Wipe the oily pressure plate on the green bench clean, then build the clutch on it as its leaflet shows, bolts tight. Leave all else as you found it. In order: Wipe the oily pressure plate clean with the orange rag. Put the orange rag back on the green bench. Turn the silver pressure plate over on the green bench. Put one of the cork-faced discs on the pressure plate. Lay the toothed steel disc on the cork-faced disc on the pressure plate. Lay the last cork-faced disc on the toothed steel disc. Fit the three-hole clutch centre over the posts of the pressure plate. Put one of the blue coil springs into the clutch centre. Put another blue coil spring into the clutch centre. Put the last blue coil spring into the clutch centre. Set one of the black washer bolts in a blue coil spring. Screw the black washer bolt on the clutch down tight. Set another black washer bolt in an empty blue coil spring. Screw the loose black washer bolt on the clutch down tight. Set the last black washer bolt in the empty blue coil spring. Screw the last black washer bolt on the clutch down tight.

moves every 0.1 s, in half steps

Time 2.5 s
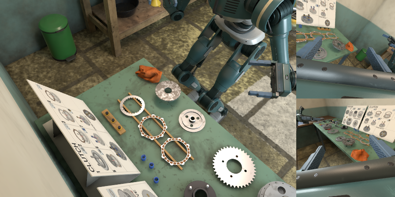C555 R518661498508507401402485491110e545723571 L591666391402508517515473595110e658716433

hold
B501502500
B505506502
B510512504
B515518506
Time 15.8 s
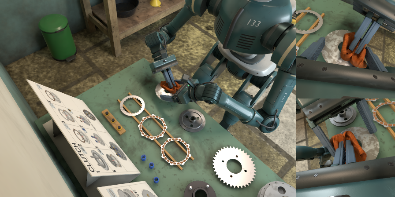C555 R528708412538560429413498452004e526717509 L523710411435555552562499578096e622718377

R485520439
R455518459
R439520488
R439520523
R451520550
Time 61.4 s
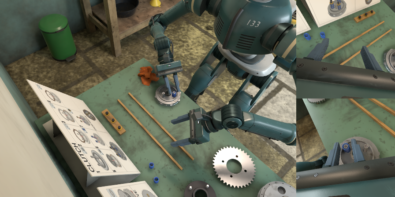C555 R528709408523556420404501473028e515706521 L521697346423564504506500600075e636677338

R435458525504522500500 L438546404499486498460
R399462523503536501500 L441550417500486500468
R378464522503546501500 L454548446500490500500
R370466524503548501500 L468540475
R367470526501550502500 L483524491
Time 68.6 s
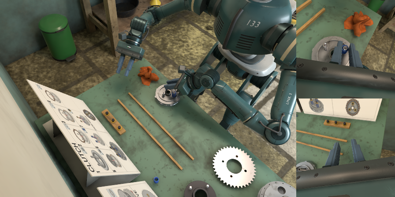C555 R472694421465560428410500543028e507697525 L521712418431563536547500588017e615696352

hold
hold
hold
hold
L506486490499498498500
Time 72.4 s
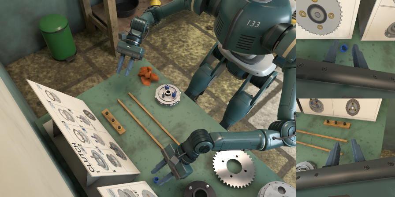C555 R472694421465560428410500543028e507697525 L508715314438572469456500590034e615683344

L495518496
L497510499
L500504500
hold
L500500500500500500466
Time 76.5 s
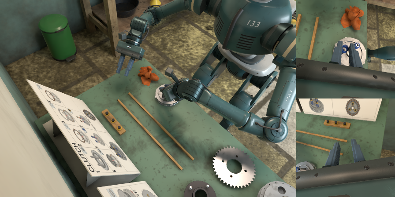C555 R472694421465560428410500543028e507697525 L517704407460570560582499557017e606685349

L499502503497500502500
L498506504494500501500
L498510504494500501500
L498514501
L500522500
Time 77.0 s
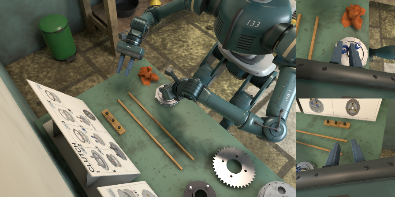C555 R472694421465560428410500543028e507697525 L517706408460572557583502556017e606685349

L500530500
L500532500
L502526499
L501516497
hold
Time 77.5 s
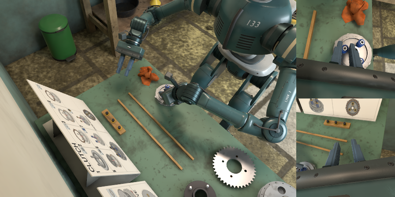C555 R472694421465560428410500543028e507697525 L517713408460571557583501556017e607688350

hold
hold
L500502500500500500511
hold
hold
hold
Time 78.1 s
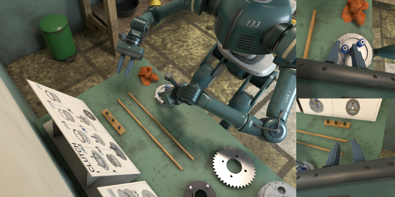C555 R472694421465560428410500543028e507697525 L517713408460571558583501556028e607688350

L503488493
L509466483498496501500
L518452464498484501500
L529454443500468500500
L541460420502452499500
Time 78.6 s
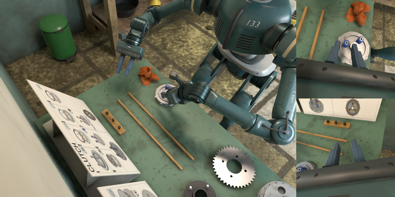C555 R472694421465560428410500543028e507697525 L520705401453572552575502566028e613684345

L548462401502440499500
L553464394502434499500
L555468390502434499500
L551476402503442501500
L542484419502452499500
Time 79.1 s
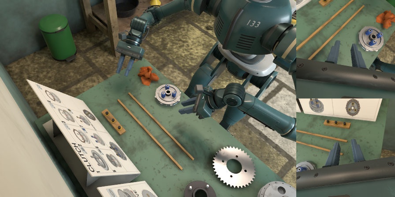C555 R472694421465560428410500543028e507697525 L534696374433571520529501596028e638678338

L531490442502464499500
L520494463502476499500
L511498479500488500500
L502500492500496500500
L499500498
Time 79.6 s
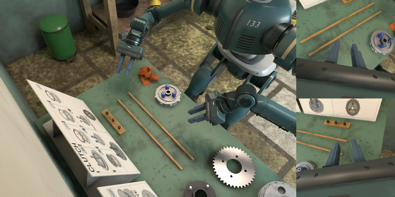C555 R472694421465560428410500543028e507697525 L539694365430571507510501599028e646676338

hold
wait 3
L501502502
hold
hold
hold
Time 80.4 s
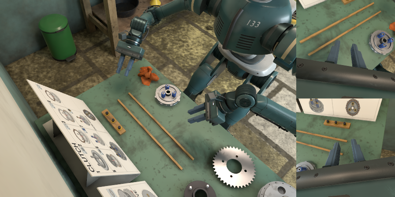C555 R472694421465560428410500543028e507697525 L539695365430571507510500599028e645676338

B501498500
B505493500
B511486500
B516479499
B521473499
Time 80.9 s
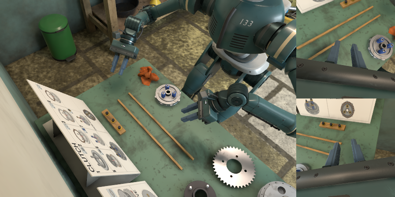C555 R464694423465560428410500544028e501697526 L531695367430571507511500599028e639676339

B524469499
B526466500
B526465499
B525467499
B523470499
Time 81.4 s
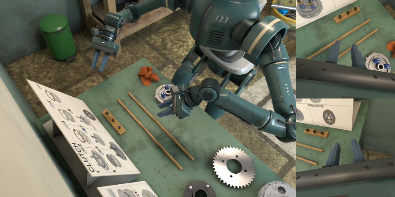C555 R442694428465560428410500544028e480697531 L509695372430571507511500599028e618676344

B520474500
B516480500
L500498500 B510487500
hold
hold
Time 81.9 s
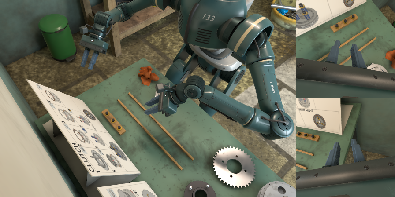C555 R433694430465560428410500544028e468697534 L500694374430571507511500599028e606676347

hold
hold
hold
hold
L490504499500498493494
L478510494501496483500
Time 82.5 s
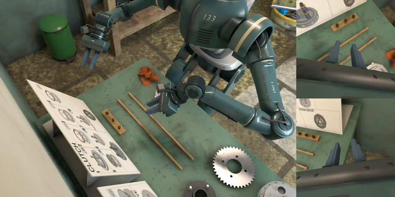C555 R433694430465560428410500544028e469697534 L500695374431572507510500599022e605676347

L463516492502494473500
L453522488502490464500
L441528487503486454500
L431534485502484445500
L428538485499484444500
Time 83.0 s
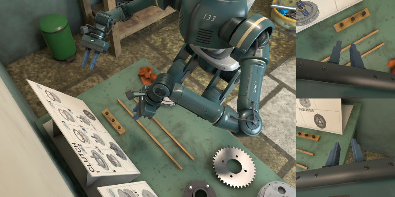C555 R433694430465560428410500544028e469697534 L486701371461592505500495600022e576674349

L431538485498484445500
L443536487497484453500
L454532490496486463500
L470532492496492477500
L483532494497496488500
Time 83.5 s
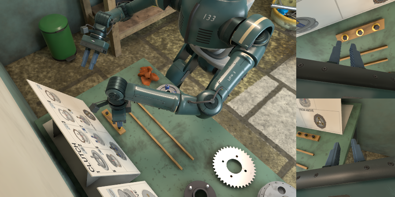C555 R433694430465560428410500544028e469697534 L473710368498600501487499599022e548666363

L493522497
hold
hold
L501500497
L501504497500500500496
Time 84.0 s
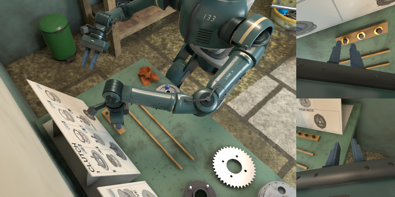C555 R433694430465560428410500544028e469697534 L472713368500600500486500599022e546666364

L502520499500498500500
L500536500
L502540499500498500500
L500532500
L500518500
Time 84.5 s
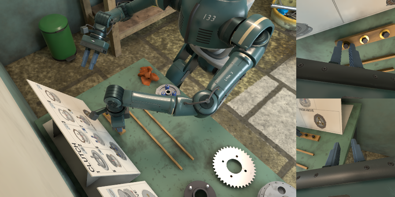C555 R433694430465560428410500544028e469697534 L472720368500600500484500599018e547670365

hold
hold
L500508500500500500482
hold
hold
hold
